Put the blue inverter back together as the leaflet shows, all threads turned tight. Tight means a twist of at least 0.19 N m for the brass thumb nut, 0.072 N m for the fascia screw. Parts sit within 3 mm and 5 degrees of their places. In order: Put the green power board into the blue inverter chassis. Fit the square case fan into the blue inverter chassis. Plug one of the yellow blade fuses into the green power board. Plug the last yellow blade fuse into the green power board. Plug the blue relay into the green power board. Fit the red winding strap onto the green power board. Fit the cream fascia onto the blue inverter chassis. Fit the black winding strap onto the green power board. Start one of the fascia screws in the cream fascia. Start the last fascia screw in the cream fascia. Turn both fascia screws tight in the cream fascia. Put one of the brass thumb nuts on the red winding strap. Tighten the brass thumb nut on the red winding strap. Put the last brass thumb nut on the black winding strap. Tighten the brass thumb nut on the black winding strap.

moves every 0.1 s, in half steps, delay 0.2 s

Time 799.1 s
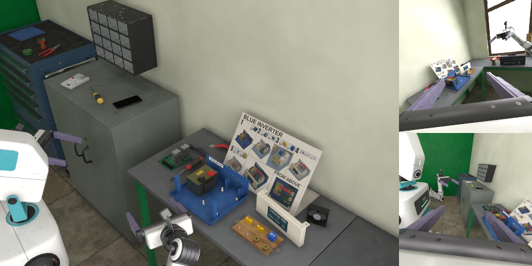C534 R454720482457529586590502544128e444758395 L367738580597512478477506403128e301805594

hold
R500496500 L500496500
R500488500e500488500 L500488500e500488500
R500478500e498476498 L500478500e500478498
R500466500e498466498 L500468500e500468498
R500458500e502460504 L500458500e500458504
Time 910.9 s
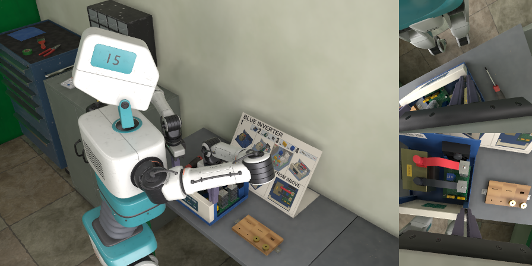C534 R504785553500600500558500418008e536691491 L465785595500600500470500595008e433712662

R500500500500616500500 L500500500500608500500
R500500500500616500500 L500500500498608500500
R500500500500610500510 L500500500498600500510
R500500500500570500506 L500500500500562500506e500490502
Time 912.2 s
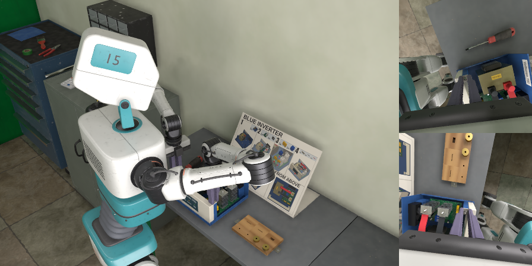C534 R504785553500600500430500428014e536692491 L465785595500600500581500558014e433709662

R500500500500394500500 L500500500502394500500
R500500500500392500500e500496502 L500500500500394500500
R500500500500392500500 L500500500500392500500
R500498500500394500500 L500500500500392500500
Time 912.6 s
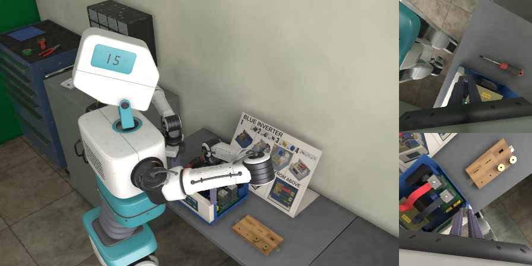C534 R504785553499600500504500400014e536691491 L465785595500600500515500599014e433711662

R500500500500394500500e500498500 L500500500500392500500e498504500
R500500500500392500500 L500500500500392500500
R500500500500392500500 L500500500500392500500
R500500500500392500500e500500500 L500500500500394500500
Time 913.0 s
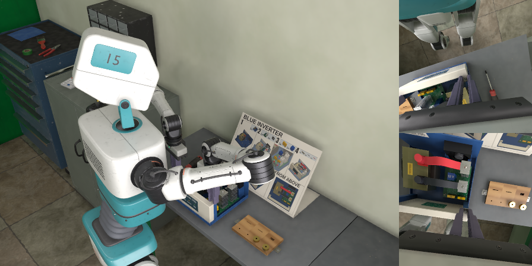C534 R504785553500600500576500435014e536691492 L465785595500600500437500578014e433712662

R500500500500392500500 L500500500500394500500
R500500500500394500500 L500500500502392500500
R500500500500394500500e500498498 L500500500502392500500
R500500500500392500500 L500500498500392498500
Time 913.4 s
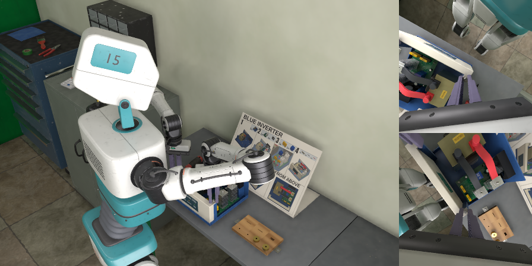C534 R504785553500600500599500511014e536691492 L465785595500600500400500507014e432715662

R500500500500392500500 L500500500500392498500
R500500500500394502500e500498500 L500500500500394500500e500506502
R500500500500394500500 L500500500500394500500
R500500500500392500500 L500500500500392500500
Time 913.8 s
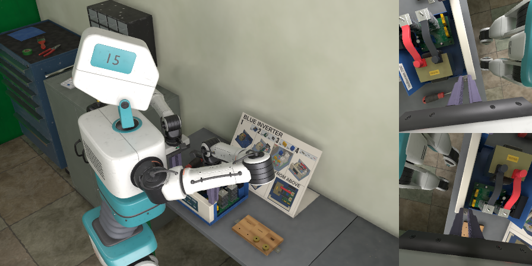C534 R503785553500600500559500581014e536691491 L465785595500600500427500431014e432718662

R500500500500392500500 L500500500500392500500
R500500500500394500500e500496500 L500500500502392500500
R500500500498392500500 L500500500502392500500
R500500500498392500500 L500500500500392500500
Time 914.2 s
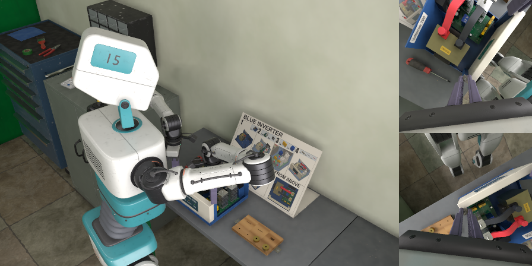C534 R504785553500600501481499598014e537692491 L465785595500600500501500400014e431720662

R500500500500400500486 L500500500500400500486
R500500500500438500500 L500500500500440500500
L500500500500480500500
R500500500500498500500
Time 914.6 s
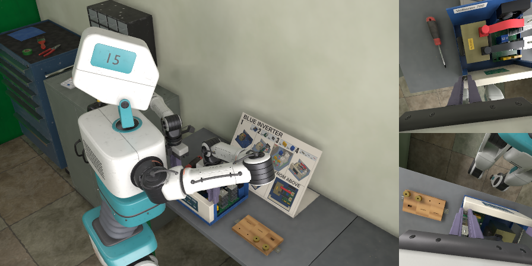C534 R504785553500600500419500559014e537692491 L465785595500600500569500428014e431723661

hold
hold
R500500500500508500500 L500500500500508500500
R500500500500550500500e498492502 L500500500500550500500e504486502
R500500500500594500500 L500500500500594500500
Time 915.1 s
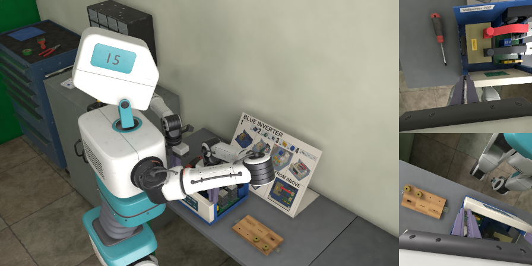C534 R504785553500600500417500556008e537692491 L465785595500600500572500431007e431724661

R500500500500614500500 L500500500500612500500
R500500500500616500500e500498500 L500500500500616500500
R500500500500616500500 L500500500500618500500
R500500500500618500500 L500500500498618500500
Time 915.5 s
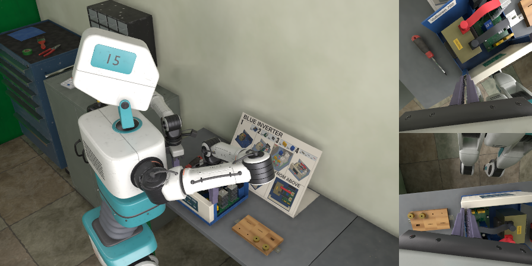C534 R504785553500600500463500593008e536691491 L465785595500600500521500402007e431721662

R500500500500618500500e500498500 L500500500498618500500
R500500500500616500500 L500500500500616500500
R500500500500616498500 L500500500500616500500
R500500500500618498500e500498502 L500502500500618500500e504482500
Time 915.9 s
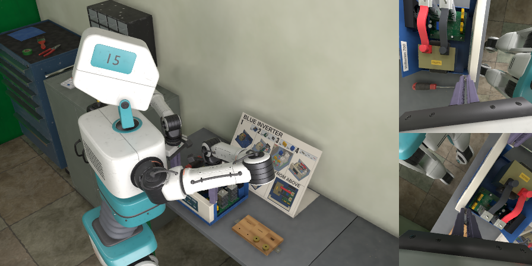C534 R504785553500600500549500587008e536691492 L465785595500600500436500423007e431718662

R500500500500618500500 L500502500500618500500
R500500500500616500500 L500500500500616502500
R500500500500616500500e500496500 L500502500500616502500
R500500500500618500500 L500502500500618500500
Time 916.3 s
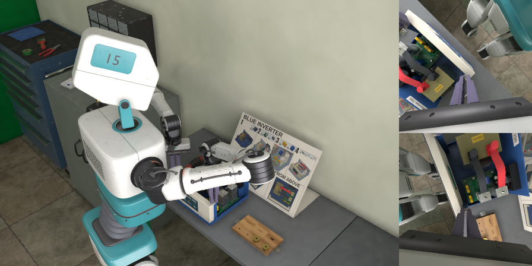C534 R504785553500600500599500516008e536691492 L465785595500600500400500502007e432715662

R500500500500618500500 L500502500498618500500
R500500500500618500500e500500498 L500502500500616500500
R500500500500616500500 L500502500500616500500
R500500500500616500500e498496504 L500502500500618500500
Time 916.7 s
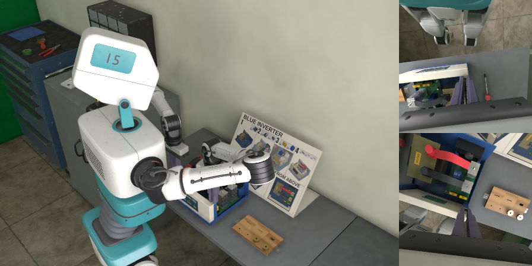C534 R504785553500600500574500433008e536691491 L465785595500600500439500579007e432713662

R500500500500618498500 L500502500500618500500
R500500500500618500500 L500502500500616500500
R500500500500616500500e500500500 L500502500500616502500e504486498
R500500500500608500510 L500502500500610502510
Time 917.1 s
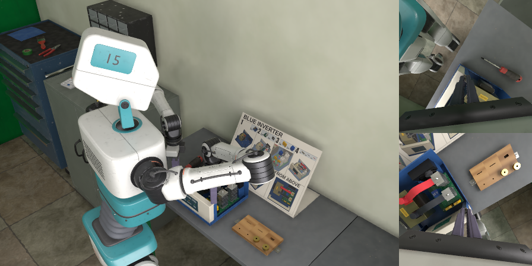C534 R504785553500600500493500400008e536691492 L465785595500600500524500597007e433711662

R500500500500568500506 L500502500500568500506
R500500500500526500500 L500502500500524500500
hold
L500502500500500500500
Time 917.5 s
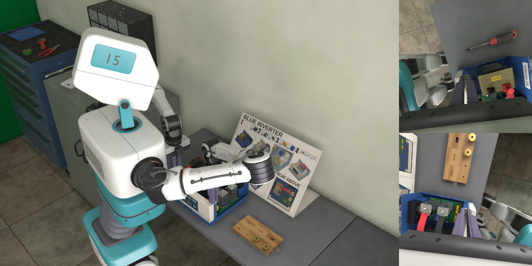C534 R504785553500600500428500430008e536691491 L465785595500600500583500556007e433708662

hold
hold
hold
hold
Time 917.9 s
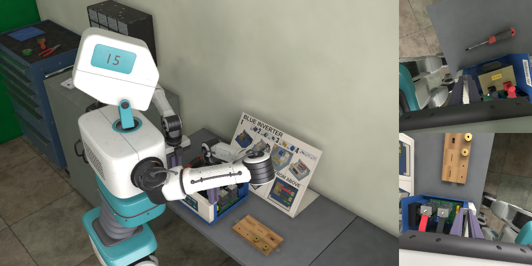C534 R504785553500600500427500432014e536691491 L465785595500600500584500554013e433709662

R500500500500452500500 L500500500500452500500
R500500500500404500500e500498500 L500500500500402500500
R500500500500388500500 L500500500500386500500
R500498502500386500500 L500500500500386500500
R500500500500386500500e498496504 L500500500502386500500
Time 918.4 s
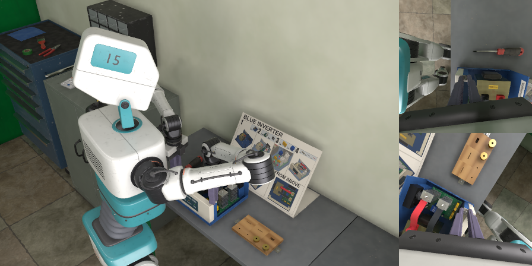C534 R504785553500600500465500406014e536691491 L465785595500600500550500587013e433709662

R500500500500386500500 L500500500502386500500
R500500500500386500500 L500500500500386500500e496504504
R500500500500386500500 L500500500500384500500
R500500500500388500500 L500500500500384500500
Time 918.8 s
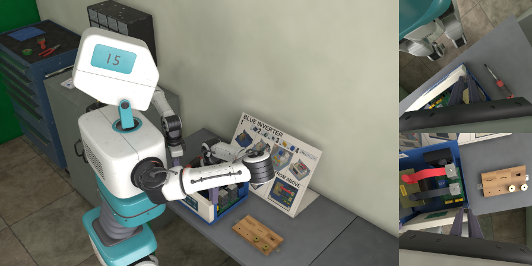C534 R504785553500600500549500413014e536691492 L465785595500600500466500594013e433712662

R500500500500388500500e500498500 L500500500500386500500
R500500500500386500500 L500500500500386500500
R500500500500386500500 L500500500502386500500
R500500500500386500500e500500498 L500500500502386500500
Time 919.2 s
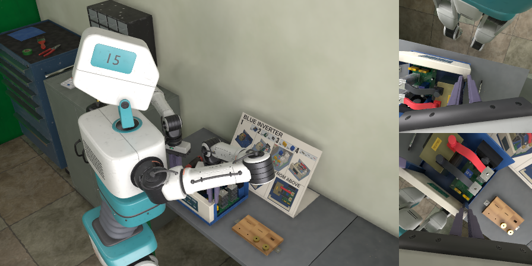C534 R504785553500600500598500481014e536691492 L465785595500600500406500533013e432714662

R500500500500386500500 L500500500500386498500
R500500500500386500500 L500500500500386498500
R500500500500388500500e500496502 L500500500500386500500e500506502
R500500500500388500500 L500500500500384500500
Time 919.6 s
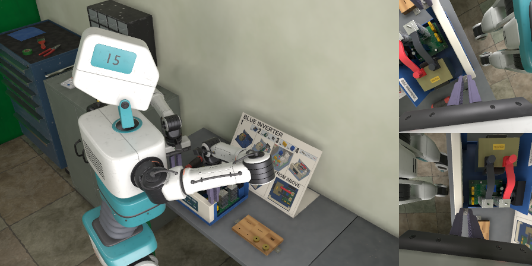C534 R504785553500600500577500563014e536691491 L465785595500600500414500449013e432717662

R500500500500386500500 L500500500500384500500
R500500500498386500500 L500500500500386500500
R500500500498386500500e500496504 L500500500502386500500
R500500500500386500500 L500500500502386500500
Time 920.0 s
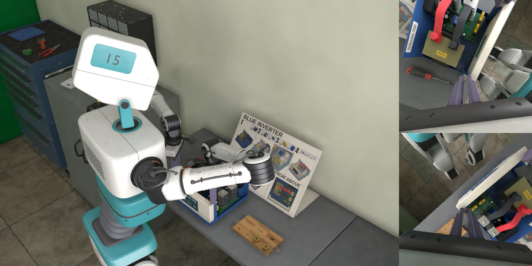C534 R504785553500600500502500600014e536691491 L465785595500600500485500401013e431719662

R500500500500386500500 L500500500500386500500
R500500500500388500500e500498502 L500500500500386500500e498508500
R500500500500388500500 L500500500500386500500
R500500500500386500500 L500500500500386500500
